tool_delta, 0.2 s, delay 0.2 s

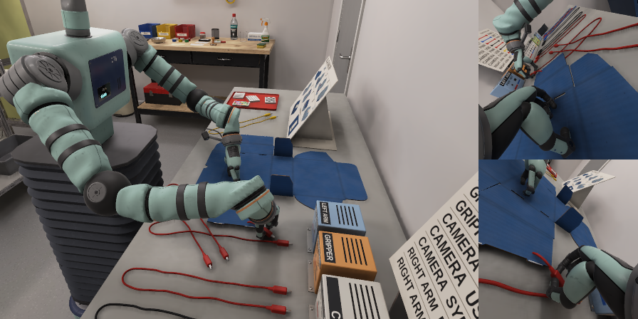R 72 527 541, 0 100 0, 60 0 80, 2, tips 15 28 91, 16 48 93, 5 37 53. L -17 532 773, 0 100 -1, -27 1 96, 25, tips 13 -13 90, 13 -65 91, 5 -36 63. Base. Camera 532, 0 50 86, 100 -1 0

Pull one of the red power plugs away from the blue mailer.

R504473498500501553498t503522485i505479482m500500500 L500501511499500500503t502500501i499497503m500500500 B500500500
